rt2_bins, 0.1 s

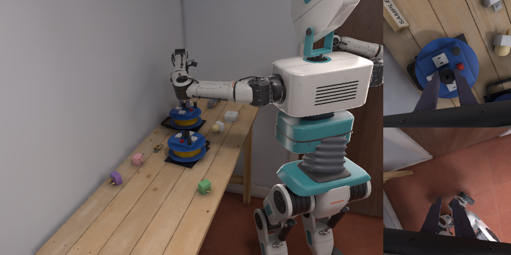R 329 -260 160, 0 0 -100, -87 -50 0, 25. L 537 426 125, 0 0 -100, -82 -57 0, 32. Base. Camera -960 733 794, 86 -19 -47, -25 -97 -7

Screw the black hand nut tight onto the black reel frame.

0 128 128 128 128 128 128 206 128 128 128 128 128 124 209 128 128 128
